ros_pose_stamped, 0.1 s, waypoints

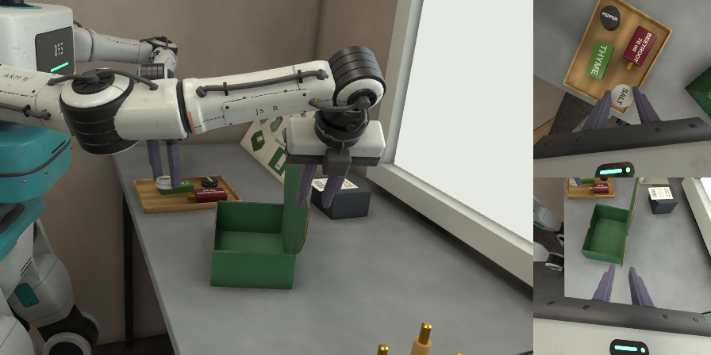R 616 -251 229, -1 56 -83, 100 4 2, 30. L 329 189 75, 10 14 -98, 82 -58 0, 47. Base. Camera 473 -989 536, 8 93 -35, 99 -6 8
right_pose: {position: {x: 0.6162, y: -0.2508, z: 0.2292}, orientation: {x: -0.660, y: -0.692, z: -0.208, w: 0.206}}
right_gripper: {position: 0.0300}
left_pose: {position: {x: 0.3295, y: 0.1888, z: 0.0752}, orientation: {x: -0.885, y: -0.457, z: -0.079, w: 0.038}}
left_gripper: {position: 0.0470}
base: {forward: 0.0000, left: 0.0000, turn_left: 0.000}

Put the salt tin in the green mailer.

right_pose: {position: {x: 0.6158, y: -0.2517, z: 0.2287}, orientation: {x: -0.663, y: -0.689, z: -0.209, w: 0.205}}
left_pose: {position: {x: 0.3522, y: 0.1668, z: 0.0948}, orientation: {x: -0.908, y: -0.411, z: -0.081, w: 0.033}}
left_gripper: {position: 0.0435}
base: {forward: 0.0004, left: -0.0001, turn_left: 0.000}
